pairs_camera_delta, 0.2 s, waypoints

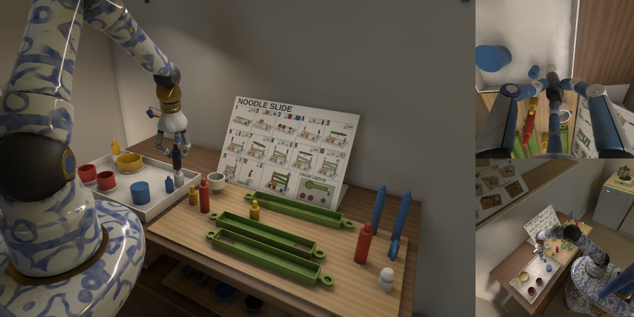R -198 -19 994, -1 84 55, 87 -26 41, 22, tips 0 -19 145, 16 9 145, -17 9 145. Base. Camera 554, 0 -90 -44

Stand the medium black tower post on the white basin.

position x=+0 y=+8 z=+6 rotation rx=-0.3 ry=+0.1 rz=-0.2 grip=-15 thumb thumb_x=+0 thumb_y=+14 thumb_z=-7 index index_x=-15 index_y=-10 index_z=-9 middle middle_x=+17 middle_y=-11 middle_z=-10 | base forward=+0 left=+0 turn_left=+0.0
